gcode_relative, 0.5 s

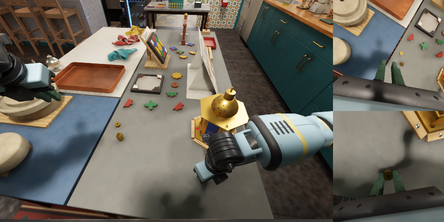R 338 -145 27, 0 0 -100, 39 -92 0, 24. L 479 335 286, 42 7 -90, 19 -98 1, 16. Base. Head 0 47. Camera 173 0 556, 68 0 -73, 0 -100 0

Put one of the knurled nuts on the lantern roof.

T1 G91 G1 X51.3 Y-35.5 Z103.6 A0.1 B-0.3 C9.4 S0.8
